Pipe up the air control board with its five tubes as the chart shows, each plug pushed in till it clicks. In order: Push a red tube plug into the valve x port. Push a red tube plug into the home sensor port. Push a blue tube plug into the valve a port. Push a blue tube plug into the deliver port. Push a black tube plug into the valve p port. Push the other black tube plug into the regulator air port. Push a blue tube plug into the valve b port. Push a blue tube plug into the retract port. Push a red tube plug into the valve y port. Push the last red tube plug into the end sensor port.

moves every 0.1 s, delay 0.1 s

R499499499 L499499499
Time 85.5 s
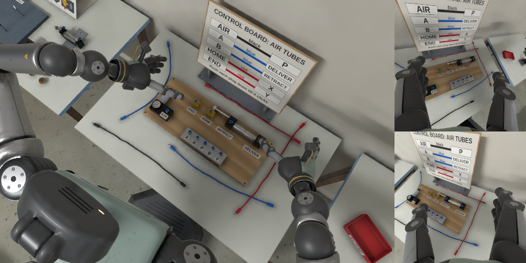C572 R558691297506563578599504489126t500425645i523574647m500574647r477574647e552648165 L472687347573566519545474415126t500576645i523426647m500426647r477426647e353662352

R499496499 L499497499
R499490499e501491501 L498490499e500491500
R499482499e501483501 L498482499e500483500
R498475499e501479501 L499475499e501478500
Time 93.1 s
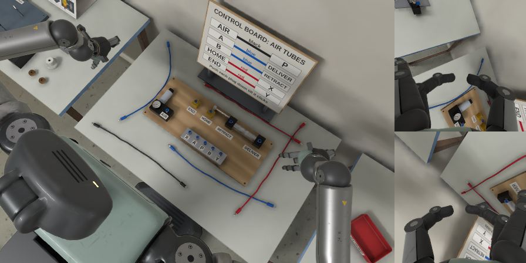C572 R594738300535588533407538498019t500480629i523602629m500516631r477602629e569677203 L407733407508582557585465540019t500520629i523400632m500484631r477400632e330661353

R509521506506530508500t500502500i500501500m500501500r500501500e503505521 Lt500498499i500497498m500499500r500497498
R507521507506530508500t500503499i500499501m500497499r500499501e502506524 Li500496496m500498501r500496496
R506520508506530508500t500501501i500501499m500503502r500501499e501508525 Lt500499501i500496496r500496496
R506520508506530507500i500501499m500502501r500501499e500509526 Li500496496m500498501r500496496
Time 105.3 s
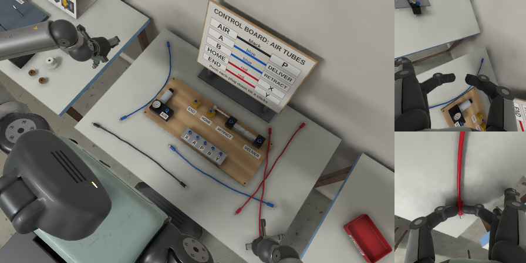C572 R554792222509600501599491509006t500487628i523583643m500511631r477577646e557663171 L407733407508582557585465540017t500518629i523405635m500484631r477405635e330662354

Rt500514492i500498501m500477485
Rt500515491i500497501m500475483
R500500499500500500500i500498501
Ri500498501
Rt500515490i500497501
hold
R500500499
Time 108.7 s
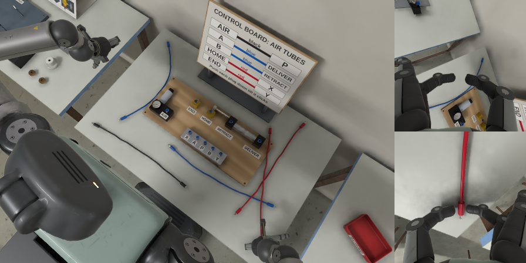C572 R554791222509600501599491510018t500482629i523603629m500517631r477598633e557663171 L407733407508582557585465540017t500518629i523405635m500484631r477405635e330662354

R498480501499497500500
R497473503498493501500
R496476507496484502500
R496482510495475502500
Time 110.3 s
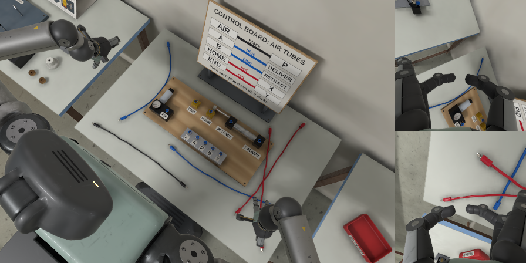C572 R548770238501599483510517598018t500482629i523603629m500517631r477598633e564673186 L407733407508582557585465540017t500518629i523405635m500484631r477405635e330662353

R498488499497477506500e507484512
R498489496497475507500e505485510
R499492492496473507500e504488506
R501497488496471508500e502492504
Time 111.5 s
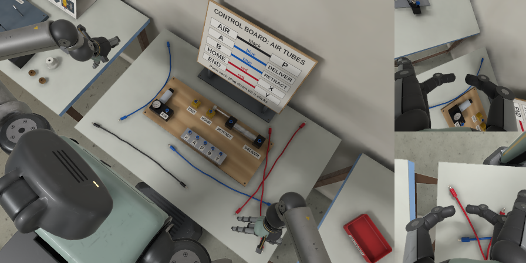C572 R551775229493594467406506535018t500482629i523603629m500517631r477598633e568669193 L407733407508582557585465540017t500518629i523405635m500484631r477405635e330662353

R504515491499473512500
R505517491499477510500
R505517490499486506500e502502507
R504514492500494502500e501501504
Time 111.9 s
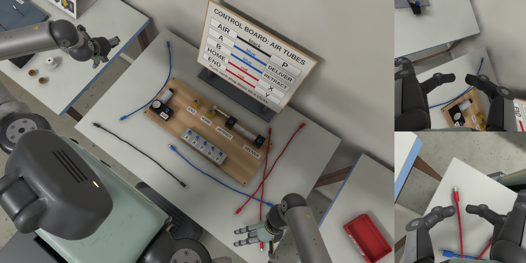C572 R554783225491592462400492502018t500482629i523603629m500517631r477598633e568671196 L407733407508582557585465540017t500518629i523405635m500484631r477405635e330662353

R502507496
hold
R500499499
hold
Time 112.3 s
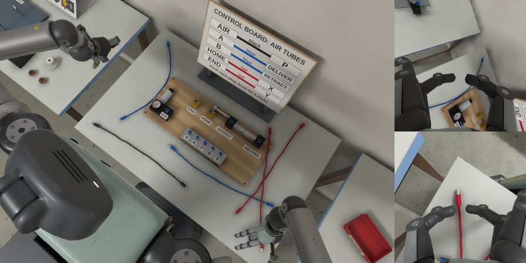C572 R554784224492592463400492501018t500482629i523603629m500517631r477598633e568671196 L407733407508582557585465540017t500518629i523405635m500484631r477405635e330661353

hold
R499507496
R499514493
R499515493
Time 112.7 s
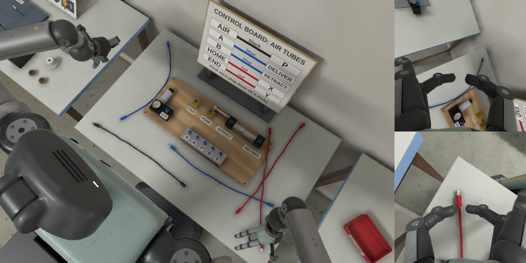C572 R554787223492592463400492501018t500482629i523603629m500517631r477598633e568672196 L407733407508582557585465540017t500518629i523405635m500484631r477405635e330661353

R499513495
R499511498
R499508498
hold
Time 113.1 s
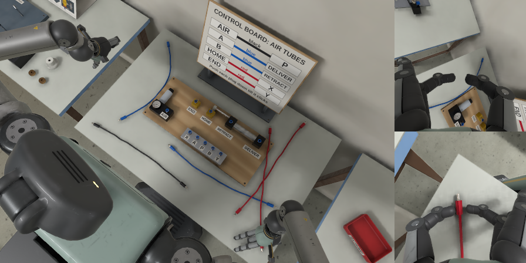C572 R554793222492592463400492501018t500482628i523603629m500517631r477599633e568674198 L407733407508582557585465540017t500518629i523405635m500484631r477405635e330661353

Rr500502498
R499500499m500499500r500503498
Rr500503497
Rt500501501m500498500r500505496
Rt500504501m500495500r500503497
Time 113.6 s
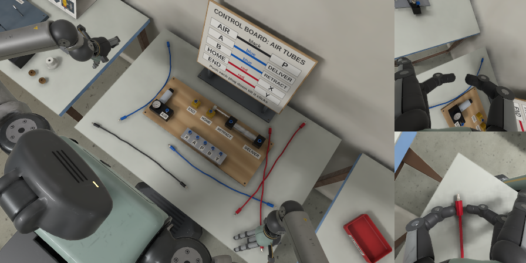C572 R554793222492592463400492502017t500482628i523603629m500517631r477600631e568674197 L407733407508582557585465540017t500518629i523405635m500484631r477405635e330661353

Rm500495500
Rt500504500m500494499
Rt500504500m500494500
Rt500501499m500496498
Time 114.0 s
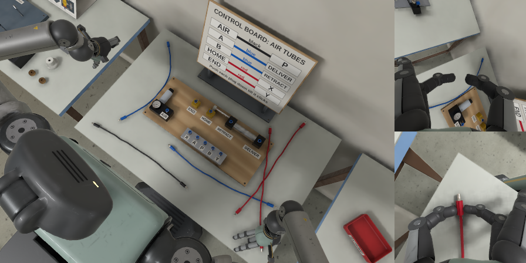C572 R554793222492592463400492502009t500485629i523603629m500512631r477603629e568674197 L407733407508582557585465540017t500518629i523405635m500484631r477405635e330661353

Rt500506496i500497503m500488493r500495504
Rt500511492i500494505m500481485r500494505
Rt500509494i500494505m500484489r500494505
Rt500507496i500494505m500488494r500494505
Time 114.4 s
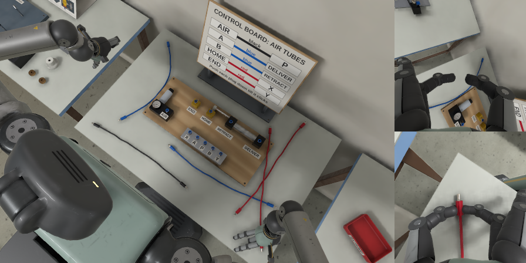C572 R554793222492592463400492502006t500486628i523599632m500510630r477599632e568675197 L407733407508582557585465540017t500518629i523405635m500484631r477405635e330661353

Rt500508496i500494505m500487493r500494505
Rt500509495i500494505m500485492r500494505
Rt500511493i500494505m500483489r500494505
Rt500513492m500480487r500494505
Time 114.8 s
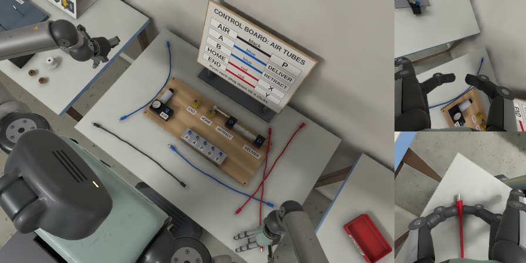C572 R554793222491592463400491502006t500486629i523592638m500510631r477597634e568674197 L407733407508582557585465540017t500518629i523405635m500484631r477405635e330661353

R500497499t500514490m500478484
R499493500t500514491r500492506
R499487501t500515490m500477484r500493505
R499480502501500500500t500512493i500500499m500482489r500495503
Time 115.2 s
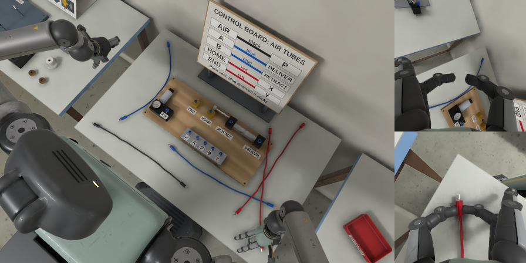C572 R554791222491592463400491502006t500486629i523588641m500510630r477592638e568673196 L407733407508582557585465540017t500518629i523405635m500484631r477405635e330661353

R498469503503500501500t500508495i500499500m500487493r500497502
R496458504505499503500t500507496i500501500m500489494r500498501
R493449506511498505500t500508496m500487493r500497502
R490443507517498508500t500509494m500485491r500498501
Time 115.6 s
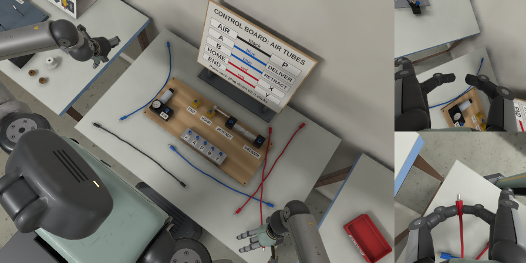C572 R553776224489594469401489500006t500486629i523585643m500510631r477587641e564666184 L407733407508582557585465540017t500518629i523405635m500484631r477405635e330661353

R488444508520497509500t500511493m500483489r500498501
R485449510520496508500t500512492i500499501m500481487
R479459518520497507500t500514491i500498501m500479486r500499501
R473470527520497507500t500515490i500498501m500477484r500498501
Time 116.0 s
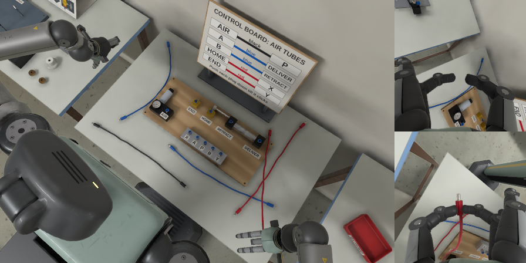C572 R546751231478598500403478490006t500486629i523587641m500510631r477585642e550661163 L407733407508582557585465540017t500518629i523405635m500484631r477405635e330661353

R466483535521496507500i500501499r500499500
R461494540523496506500i500499500r500502499
R458503541524497506500i500498501r500500499
R457510541525497505500
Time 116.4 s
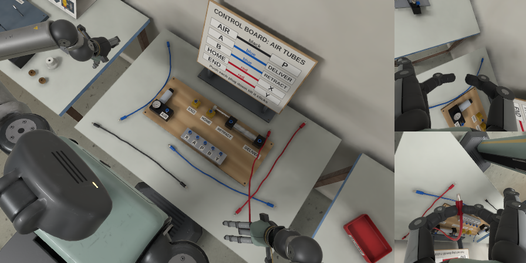C572 R530747248469591529406475477006t500486629i523585642m500510631r477586642e545660157 L407733407508582557585465540017t500518629i523405635m500484631r477405635e330661354

R457515541526497504500i500496502r500499500
R457518542526498504500r500496502
R460520542526498503500r500495502
R461521542526499502500i500497501
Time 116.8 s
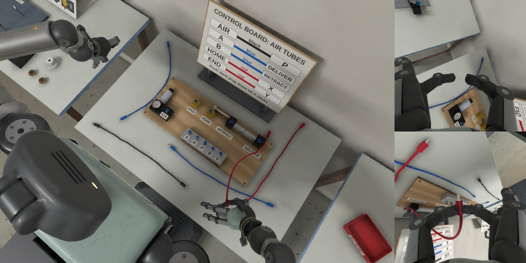C572 R513753265463575555408480466006t500486629i523582644m500510631r477582643e550662162 L407733407508582557585465540017t500518629i523405635m500484631r477405635e330661354

R463520541524500502500
R464520541524500501500
R465518544524500500500i500498501r500499501
R465515547522501500500
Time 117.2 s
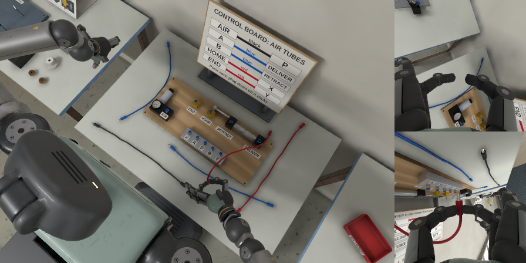C572 R498760284461550577409491460006t500486629i523579645m500510631r477578645e565678189 L407733407508582557585465540017t500518629i523405635m500484631r477405635e330661354

R467510552516501500500e499559559
R472506554509501500500e491549544
R481499557
R488494558
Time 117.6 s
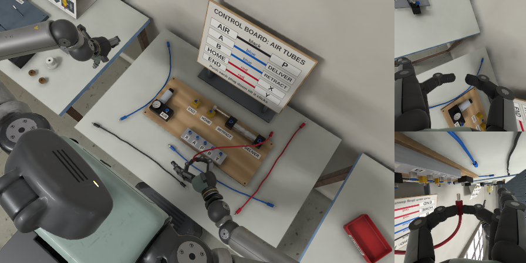C572 R486764308462534586408499460006t500486629i523578645m500510631r477577645e563698211 L407733407508582557585465540017t500518629i523405635m500484631r477405635e330661354

R495492554500501499500
R498494547
R499499536
R499506524t500514490m500479485
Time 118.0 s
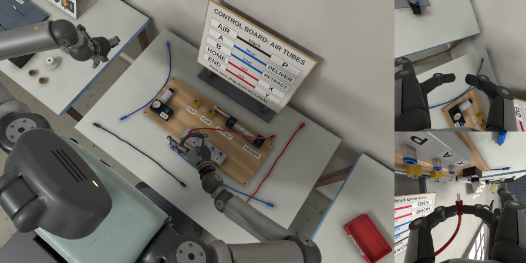C572 R483761331463533586408500460006t500486629i523578645m500510631r477577646e562701226 L407733407508582556585465540017t500518629i523405635m500484631r477405635e330661354

R499512512t500511493i500498501m500484490r500498500e495506516
R500515504t500507495m500489494e495507510
R501513500i500499500r500499500e496506505
R500508498r500501500
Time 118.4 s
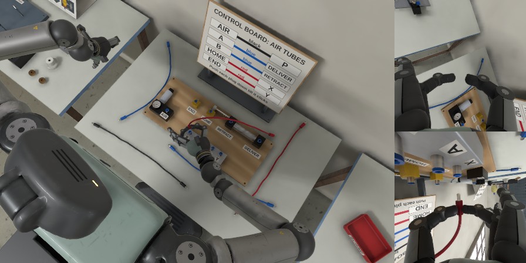C572 R483767336463534586408499460006t500486629i523576646m500510631r477575646e560704231 L407733407508582557585465540017t500518629i523405635m500484631r477405635e330662353

R500504498i500501499
hold
hold
hold
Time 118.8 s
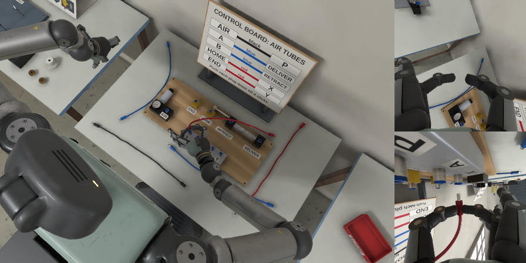C572 R483768336463534586408500460006t500486629i523577645m500510631r477577646e560705231 L407733407508582557585465540017t500518629i523405635m500484631r477405635e330662353

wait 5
R501499498
hold
hold
R500499498
hold
hold
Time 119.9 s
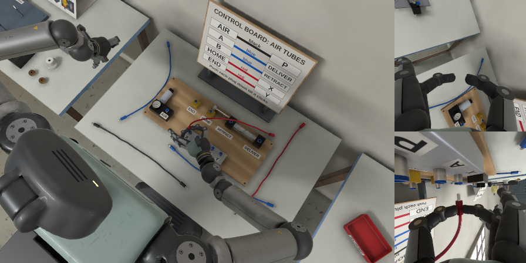C572 R483768336463534586408500460006t500486629i523577645m500510631r477577646e560705231 L407733407508582557585465540017t500518629i523405635m500484631r477405635e330662353

R500503497499500500500
R500507496497500501500
R500507496
R500505498
R500504498
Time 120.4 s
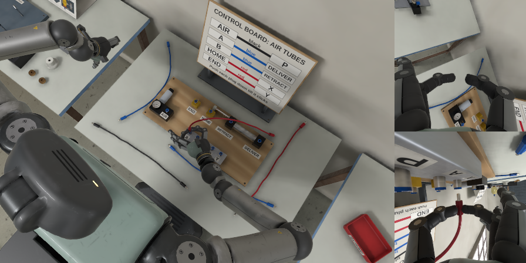C572 R483771335462536585408498460006t500486629i523577645m500510631r477577646e559705231 L407733407508582557585465540017t500518629i523405635m500484631r477405635e330662353

R500505499
R500505499
R500504499
R500503498t500508495i500501500m500488493r500501499
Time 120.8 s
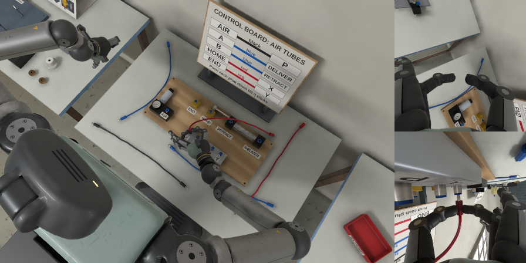C572 R483773335462536586408498460006t500486629i523577645m500510631r477577646e559706231 L407733407508582557585465540017t500518629i523405635m500484631r477405635e330661353

R500503498t500510494m500486491
Rt500511493m500483490
Rt500513492m500481488
Rt500515490m500478485
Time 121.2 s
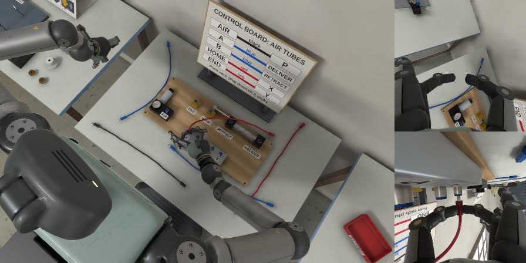C572 R483773335462535586408498460006t500486629i523578645m500510631r477577645e559706231 L407733407508582557585465540017t500518629i523405635m500484631r477405635e330662353

R501504498m500477484
R501507497
R501509497
R500509497
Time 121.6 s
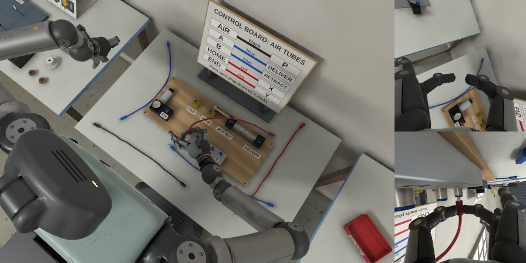C572 R483774335462535586408498460006t500487629i523578645m500510631r477578645e558707231 L407733407508582557585465540017t500518629i523405635m500484631r477405635e330662353

R500511497
R501512497
hold
hold
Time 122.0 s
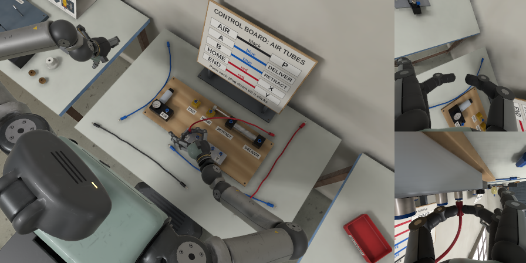C572 R483776335462535586408498460006t500487629i523578645m500510631r477578645e558708231 L407733407508582557585465540017t500518629i523405635m500484631r477405635e330662354

R500507497
hold
hold
R500505497
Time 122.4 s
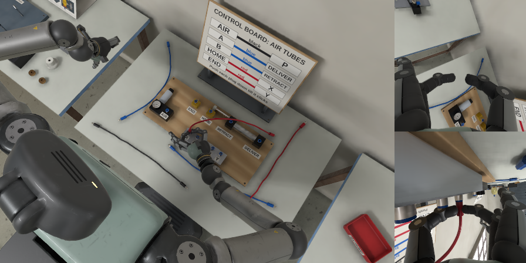C572 R483776335462535586408498461006t500487629i523578645m500510631r477578645e558708231 L407733407508582557585465540017t500518629i523405635m500484631r477405635e330662354

R500503497
R500501497
R500498497
hold
